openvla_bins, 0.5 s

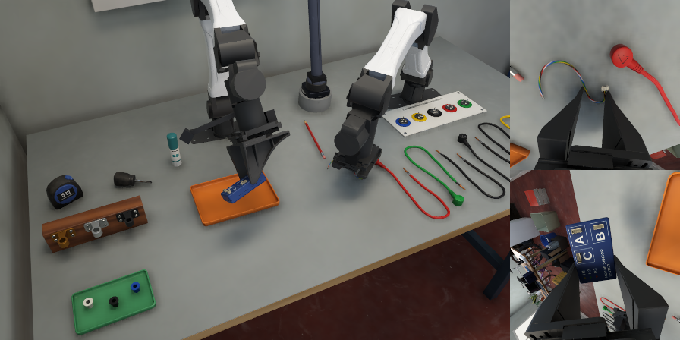R -15 14 841, 29 94 16, -37 -4 93, 54. L 267 -2 1074, 1 75 66, 84 36 -41, 34. Camera 751, -2 -73 -68

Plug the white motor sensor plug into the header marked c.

128 128 128 128 128 128 151 129 129 128 127 129 127 149
